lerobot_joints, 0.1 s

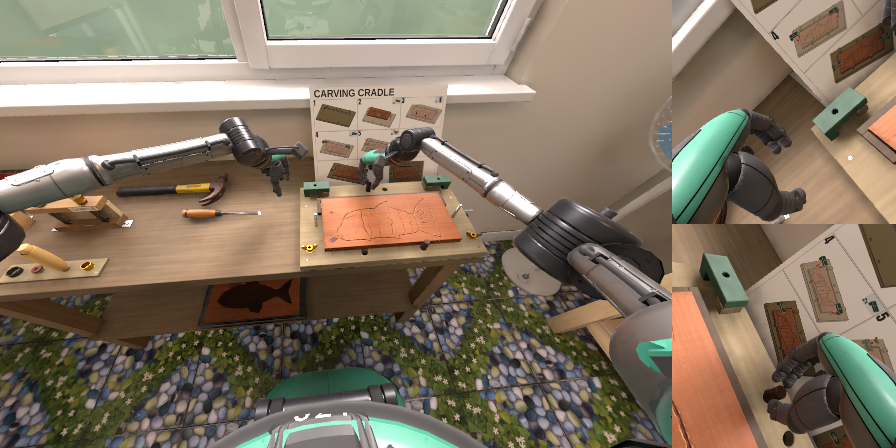R joints 65 32 -58 62 69 -51 -15, 667 -177 32, 0 0 -100, 82 57 0, 19, tips 15 29 125, 24 63 126, 6 64 125, -10 40 66, -22 39 59. L joints 90 34 -95 86 53 -54 55, 625 86 87, 0 0 -100, -98 18 -1, 50, tips 15 -14 124, 24 -79 125, 6 -79 125, -10 -40 66, -21 -40 59. Torso joints 231. Base. Head -6 44. Camera 141 -9 510, 61 -8 -79, -10 -99 1
{"right_j1.pos": 65.3, "right_j2.pos": 31.8, "right_j3.pos": -58.4, "right_j4.pos": 61.9, "right_j5.pos": 69.1, "right_j6.pos": -51.4, "right_j7.pos": -15.2, "right_grip.pos": 20, "right_thumb_x.pos": 15.0, "right_thumb_y.pos": 29.3, "right_thumb_z.pos": 124.5, "right_index_x.pos": 24.0, "right_index_y.pos": 62.9, "right_index_z.pos": 125.8, "right_middle_x.pos": 6.2, "right_middle_y.pos": 64.4, "right_middle_z.pos": 125.5, "right_ring_x.pos": -9.8, "right_ring_y.pos": 40.2, "right_ring_z.pos": 65.8, "right_little_x.pos": -21.5, "right_little_y.pos": 39.1, "right_little_z.pos": 59.4, "left_j1.pos": 89.7, "left_j2.pos": 33.9, "left_j3.pos": -95.4, "left_j4.pos": 86.0, "left_j5.pos": 53.3, "left_j6.pos": -54.5, "left_j7.pos": 55.4, "left_grip.pos": 52, "left_thumb_x.pos": 15.3, "left_thumb_y.pos": -14.4, "left_thumb_z.pos": 124.2, "left_index_x.pos": 23.7, "left_index_y.pos": -79.4, "left_index_z.pos": 125.5, "left_middle_x.pos": 6.0, "left_middle_y.pos": -79.3, "left_middle_z.pos": 124.8, "left_ring_x.pos": -10.0, "left_ring_y.pos": -40.1, "left_ring_z.pos": 65.8, "left_little_x.pos": -21.1, "left_little_y.pos": -39.5, "left_little_z.pos": 59.2, "t1.pos": 230.7, "forward.pos": 0.0, "left.pos": 0.0, "turn_left.pos": 0.0, "pan.pos": -6.1, "tilt.pos": 43.9}

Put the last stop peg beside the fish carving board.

{"right_j1.pos": 65.3, "right_j2.pos": 31.8, "right_j3.pos": -58.4, "right_j4.pos": 61.9, "right_j5.pos": 69.1, "right_j6.pos": -51.4, "right_j7.pos": -15.2, "right_grip.pos": 10, "right_thumb_x.pos": 14.9, "right_thumb_y.pos": 33.1, "right_thumb_z.pos": 124.6, "right_index_x.pos": 24.0, "right_index_y.pos": 55.9, "right_index_z.pos": 125.8, "right_middle_x.pos": 6.2, "right_middle_y.pos": 59.4, "right_middle_z.pos": 125.5, "right_ring_x.pos": -9.8, "right_ring_y.pos": 40.2, "right_ring_z.pos": 65.9, "right_little_x.pos": -20.9, "right_little_y.pos": 39.4, "right_little_z.pos": 58.6, "left_j1.pos": 89.7, "left_j2.pos": 33.9, "left_j3.pos": -95.4, "left_j4.pos": 86.0, "left_j5.pos": 53.3, "left_j6.pos": -54.5, "left_j7.pos": 55.4, "left_grip.pos": 52, "left_thumb_x.pos": 15.4, "left_thumb_y.pos": -14.1, "left_thumb_z.pos": 124.2, "left_index_x.pos": 23.7, "left_index_y.pos": -79.5, "left_index_z.pos": 125.5, "left_middle_x.pos": 6.0, "left_middle_y.pos": -79.4, "left_middle_z.pos": 124.8, "left_ring_x.pos": -10.1, "left_ring_y.pos": -40.0, "left_ring_z.pos": 65.8, "left_little_x.pos": -20.8, "left_little_y.pos": -39.6, "left_little_z.pos": 59.2, "t1.pos": 230.7, "forward.pos": 0.2, "left.pos": 0.0, "turn_left.pos": 0.0, "pan.pos": -6.1, "tilt.pos": 43.9}
